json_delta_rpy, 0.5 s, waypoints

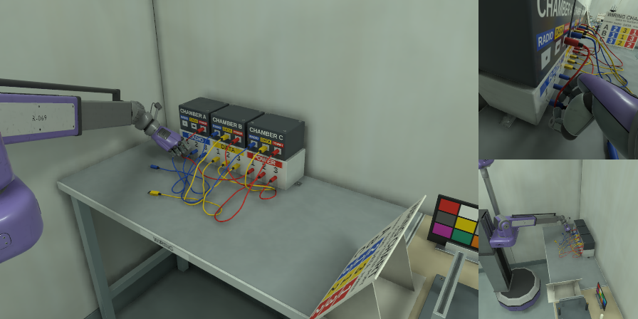R 763 345 790, 49 8 -87, 15 -99 0, 0, tips 17 34 104, 18 62 104, 6 34 78, -8 30 72, -18 31 65. Base. Camera 7 -732 1423, 62 64 -46, 71 -70 -2

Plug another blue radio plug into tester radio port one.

{"arm": {"position": {"x": -2.5, "y": -1.8, "z": -6.5}, "rotation": {"roll": 0.0, "pitch": 0.2, "yaw": 0.0}, "grip": 0.06, "thumb": {"thumb_x": 1.0, "thumb_y": -3.6, "thumb_z": -0.1}, "index": {"index_x": -0.4, "index_y": 3.7, "index_z": 0.8}, "middle": {"middle_x": -0.1, "middle_y": 1.8, "middle_z": 6.5}, "ring": {"ring_x": -1.0, "ring_y": 0.9, "ring_z": 4.8}, "little": {"little_x": -0.1, "little_y": 1.8, "little_z": 4.6}}}
